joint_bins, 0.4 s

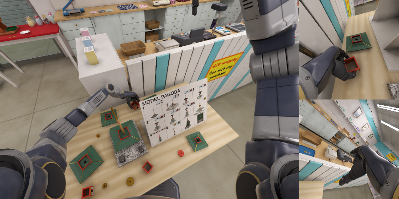R joints 19 106 -43 71 40 -95 25, 626 -137 598, 42 -15 -89, 91 11 41, 72, tips 15 -12 123, 16 105 124, 6 44 75, -10 40 66, -22 39 60. L joints 34 53 -75 53 90 -55 -34, 573 115 25, -23 -26 -94, -74 67 0, 31, tips 15 -14 125, 15 -75 125, 6 -44 72, -10 -40 65, -21 -39 58. Torso joints 566. Base. Camera 110 1 680, 61 1 -79, 1 -100 0

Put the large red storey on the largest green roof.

128 128 128 128 128 128 128 191 128 128 128 128 128 128 128 128 128 128 128 128 128 128 128 134 132 125 140 127 125 138 40 128 124 127 129 131 127 128 128 125 128 128 126 128 128 127 128 128 128 128
